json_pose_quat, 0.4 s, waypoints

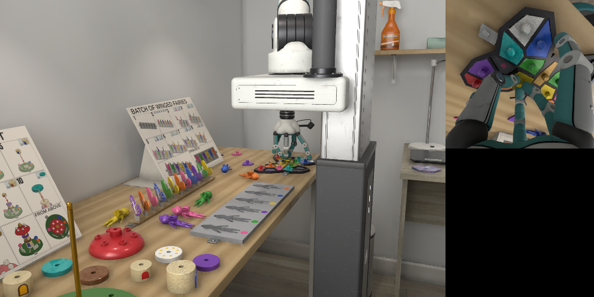R 194 -394 33, 0 0 -100, 38 93 0, 8, tips 0 -12 145, 89 -29 145, 7 9 145, -7 10 145, -89 -29 145. Base. Camera -257 1154 407, 42 -88 -21, -91 -42 -2
{"arm": {"position": [0.194, -0.394, 0.033], "rotation": [0.001, 0.193, 0.981, 0.002], "gripper": 0.008, "thumb": [0.000, -0.012, 0.145], "index": [0.089, -0.029, 0.145], "middle": [0.007, 0.009, 0.145], "ring": [-0.007, 0.010, 0.145], "little": [-0.089, -0.029, 0.145]}, "base": [0.000, 0.000, 0.000]}

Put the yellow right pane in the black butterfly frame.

{"arm": {"position": [0.193, -0.394, 0.031], "rotation": [0.003, 0.210, 0.978, -0.002], "gripper": 0.000, "thumb": [0.000, 0.000, 0.138], "middle": [-0.001, 0.000, 0.138], "ring": [-0.001, 0.000, 0.138], "little": [-0.089, -0.029, 0.146]}}
